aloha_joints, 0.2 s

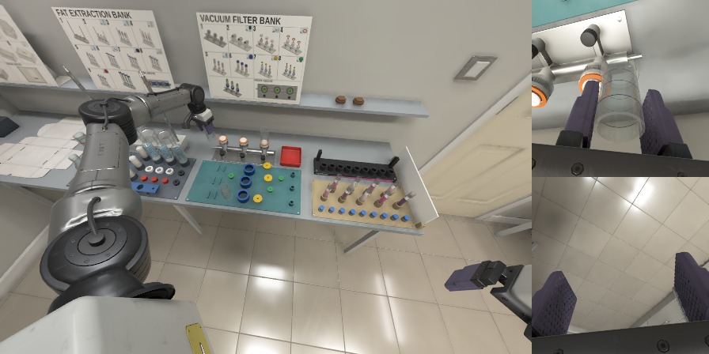R joints 105 37 -86 110 106 -98 74, 464 -137 1199, 0 0 -100, 0 -100 0, 94. L joints 66 87 -84 60 102 -72 -6, 355 781 961, 6 -3 -100, -40 91 -5, 40. Torso joints 376. Head 55 54. Camera 201 60 1515, 33 48 -81, 82 -57 0
[1.154, 1.525, -1.462, 1.040, 1.776, -1.263, -0.109, 0.42, 1.831, 0.653, -1.500, 1.912, 1.844, -1.714, 1.285, 1.00, 0.376, 0.966, 0.949]

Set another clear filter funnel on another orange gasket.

[1.203, 1.410, -1.420, 0.969, 1.646, -1.354, 0.014, 0.39, 1.831, 0.654, -1.500, 1.914, 1.845, -1.714, 1.286, 1.00, 0.376, 0.966, 0.949]
